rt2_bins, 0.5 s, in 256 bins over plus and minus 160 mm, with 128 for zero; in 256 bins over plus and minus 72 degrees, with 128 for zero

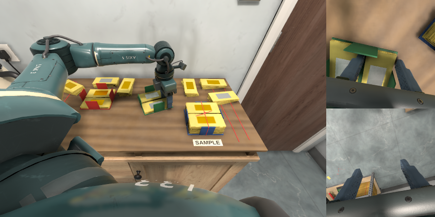R 252 -399 1039, 1 0 -100, 87 50 1, 76. L 469 290 885, 7 -3 -100, -55 -83 -1, 61. Base. Head 35 45. Camera 96 47 1279, 58 41 -71, 57 -82 0

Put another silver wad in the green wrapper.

0 128 128 128 128 128 128 79 128 129 148 127 129 128 79 128 128 128 128 128
